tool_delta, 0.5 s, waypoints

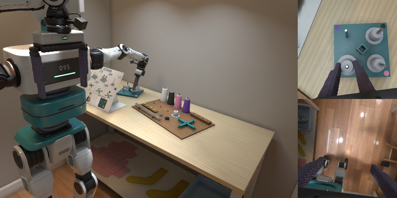R -241 243 622, 0 100 0, -62 0 -78, 128. L -80 623 1707, -25 97 3, 16 1 99, 34. Base. Camera 701, 2 39 92, 100 -6 0

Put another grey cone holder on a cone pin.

R500500500 L492500530499500500490 B500500500
